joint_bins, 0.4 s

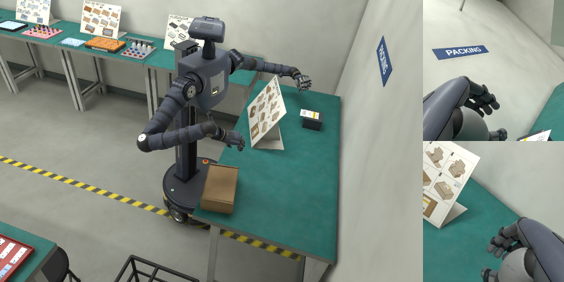R joints 4 63 5 129 95 -67 -6, 401 -225 992, -4 33 -94, 69 69 21, 22, tips 15 28 124, 21 65 125, 4 65 126, -13 66 122, -28 68 109. L joints -24 61 31 71 -19 76 79, 428 531 981, 64 -56 -53, -34 41 -85, 30, tips 15 -24 125, 21 -70 126, 4 -69 125, -12 -70 122, -28 -72 109. Torso joints 679. Base. Camera 956 -1206 1956, -44 62 -65, 79 61 5

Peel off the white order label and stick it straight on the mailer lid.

129 128 127 128 128 128 128 58 128 128 128 128 128 128 128 128 128 128 128 128 128 128 128 183 104 74 84 126 165 88 79 128 128 128 128 128 128 128 128 128 128 128 128 128 128 128 128 128 128 128
